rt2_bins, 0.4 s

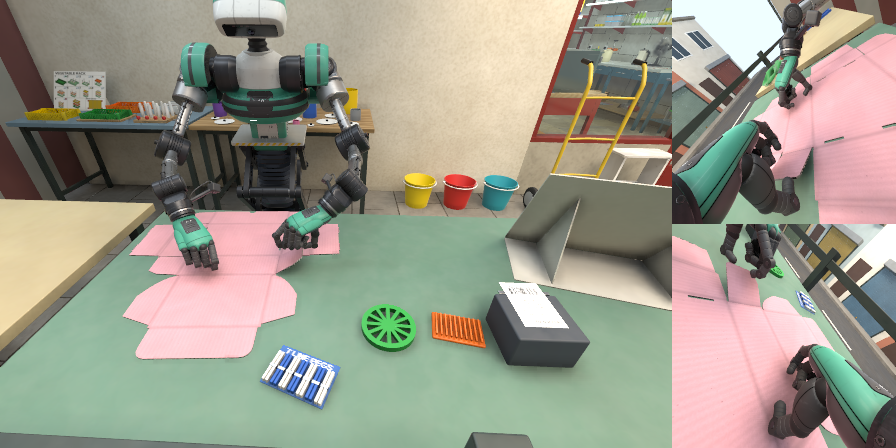R 634 -67 781, 8 5 -100, 76 64 9, 26, tips 16 18 106, 16 75 107, 6 44 74, -10 40 66, -21 39 60. L 621 155 821, 10 -23 -97, -37 90 -25, 26, tips 16 -18 106, 16 -75 107, 6 -43 74, -10 -40 66, -22 -39 60. Base. Camera 1253 249 1297, -85 2 -53, 2 100 1

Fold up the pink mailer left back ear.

0 128 128 128 128 128 128 184 128 128 128 128 128 128 128 128 128 128 128 128 128 128 128 128 106 149 90 113 129 196 128 128 128 128 128 128 128 128 128 128 128 128 128 128 128 128 128 128
